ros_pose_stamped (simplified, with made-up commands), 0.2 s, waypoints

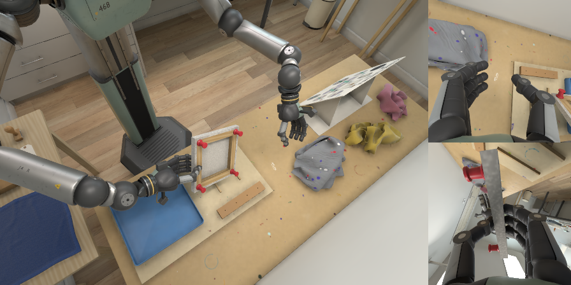R 571 -167 1065, 26 89 -38, -89 6 -46, 12, tips 0 -15 144, 23 13 147, 0 14 147, -23 15 146. L 756 173 1014, 55 -32 -77, -25 -95 21, 42, tips 0 31 145, 23 -29 147, 0 -29 147, -23 -29 147. Camera 759 -347 1751, -26 38 -89, 76 65 5
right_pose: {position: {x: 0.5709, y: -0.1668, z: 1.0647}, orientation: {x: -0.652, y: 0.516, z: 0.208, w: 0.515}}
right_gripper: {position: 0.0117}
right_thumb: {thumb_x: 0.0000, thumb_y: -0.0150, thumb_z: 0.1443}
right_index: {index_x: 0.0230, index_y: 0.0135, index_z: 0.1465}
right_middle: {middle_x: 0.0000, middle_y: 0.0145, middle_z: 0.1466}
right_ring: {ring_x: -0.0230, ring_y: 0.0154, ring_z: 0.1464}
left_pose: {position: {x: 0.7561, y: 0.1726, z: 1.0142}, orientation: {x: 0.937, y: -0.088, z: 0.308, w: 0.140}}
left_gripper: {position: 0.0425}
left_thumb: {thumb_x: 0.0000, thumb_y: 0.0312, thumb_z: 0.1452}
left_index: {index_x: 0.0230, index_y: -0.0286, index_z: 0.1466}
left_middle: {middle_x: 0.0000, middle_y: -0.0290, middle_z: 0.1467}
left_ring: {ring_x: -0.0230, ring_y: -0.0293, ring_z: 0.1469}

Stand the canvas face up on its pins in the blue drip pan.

right_pose: {position: {x: 0.5625, y: -0.1952, z: 1.0689}, orientation: {x: -0.564, y: 0.605, z: 0.287, w: 0.484}}
right_gripper: {position: 0.0000}
right_thumb: {thumb_x: 0.0000, thumb_y: 0.0136, thumb_z: 0.1278}
right_index: {index_x: 0.0230, index_y: -0.0053, index_z: 0.1387}
right_middle: {middle_x: 0.0000, middle_y: -0.0035, middle_z: 0.1394}
right_ring: {ring_x: -0.0230, ring_y: -0.0016, ring_z: 0.1393}
left_pose: {position: {x: 0.7557, y: 0.1721, z: 1.0140}, orientation: {x: 0.937, y: -0.088, z: 0.309, w: 0.140}}
left_gripper: {position: 0.0426}
left_thumb: {thumb_x: 0.0000, thumb_y: 0.0307, thumb_z: 0.1451}
left_index: {index_x: 0.0230, index_y: -0.0289, index_z: 0.1467}
left_middle: {middle_x: 0.0000, middle_y: -0.0293, middle_z: 0.1466}
left_ring: {ring_x: -0.0230, ring_y: -0.0295, ring_z: 0.1468}
